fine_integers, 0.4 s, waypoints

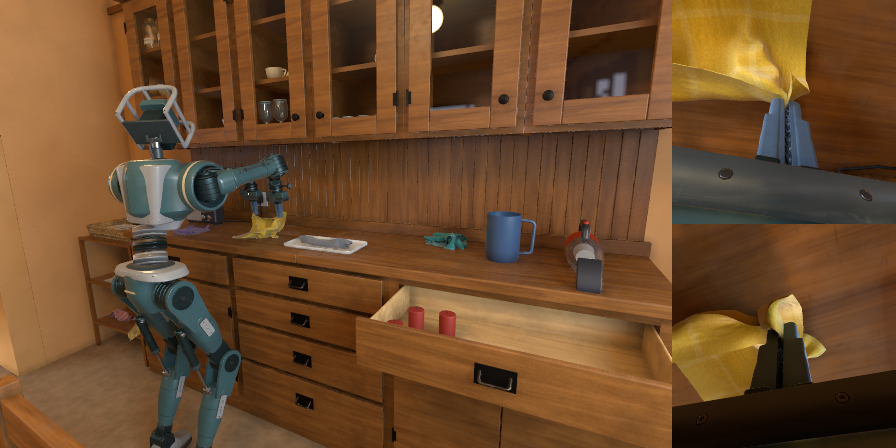R 595 -103 287, 12 -1 -99, -7 -100 0, 2. L 612 74 287, 12 -1 -99, 8 100 0, 2. Base. Camera -845 -1265 599, 85 49 -20, 50 -87 -3
59535,-10286,28706,31301,-1065,1852,223,61180,7442,28736,1235,30195,-120,212,0,0,0

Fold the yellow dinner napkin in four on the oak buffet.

57232,-10269,31200,30992,-1083,4367,0,58878,7632,31182,1056,28574,-172,0,-8,28,3
